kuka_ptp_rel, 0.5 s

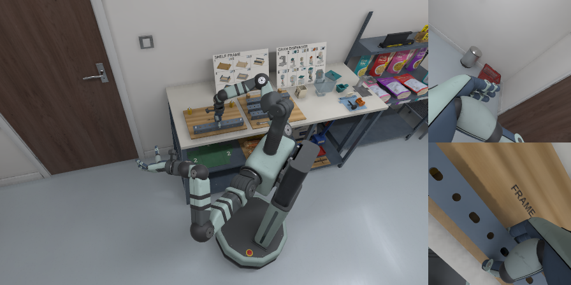R joints 134 26 43 101 62 -37 16, 445 -177 869, -51 38 -77, 56 -53 -64, 9, tips 12 24 104, 19 46 104, 4 47 105, -10 43 101. L joints 159 83 79 125 85 21 61, 463 396 1181, 93 -38 -5, -34 -88 34, 81, tips 13 10 103, 18 -89 104, 3 -89 105, -11 -90 102. Torso joints 599. Base. Camera -112 813 2081, 32 -55 -77, -83 -55 4

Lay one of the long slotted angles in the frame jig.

R: PTP_REL {A1 0.76, A2 2.81, A3 0.33, A4 1.31, A5 -1.55, A6 1.64, A7 -0.01}
R: GRIP(33.3)
R: SET_thumb({thumb_x 0.6, thumb_y -13.3, thumb_z -0.1})
R: SET_index({index_x -0.7, index_y 18.5, index_z 1.2})
R: SET_middle({middle_x 0.0, middle_y 13.8, middle_z 0.0})
R: SET_ring({ring_x 0.0, ring_y 13.5, ring_z 1.0})
